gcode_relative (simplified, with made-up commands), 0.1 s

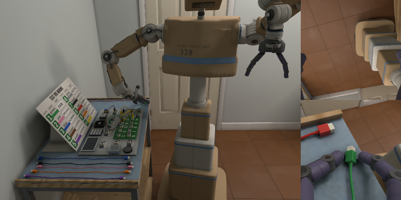R -44 -368 16, -72 28 -63, 26 96 12, 20, tips 0 -18 146, 0 18 147. L 360 303 416, 0 0 -100, 0 -100 0, 126, tips 0 75 146, 0 -74 147. Base. Camera 1364 98 772, -86 -26 -45, -27 96 -5

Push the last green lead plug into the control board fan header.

T1 G91 G1 X0.0 Y0.0 Z0.0 A0.0 B0.0 C0.0 S10.8
